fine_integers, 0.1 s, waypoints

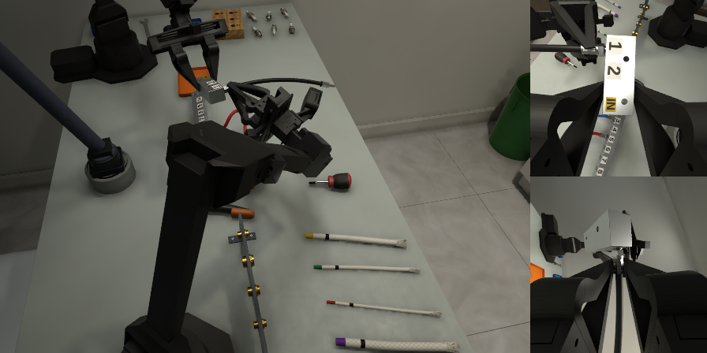R 281 -79 240, -51 78 36, 10 -36 93, 10. L 234 -38 233, 11 -69 -71, -98 -18 2, 30. Camera 151 -651 672, 20 62 -76, 95 -32 0
28059,-7851,24018,5412,-14977,-22461,1009,23428,-3795,23334,19368,-16089,7812,2960

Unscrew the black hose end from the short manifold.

27995,-7886,24019,5393,-14025,-23148,593,23430,-3839,23333,19382,-16112,7815,2552
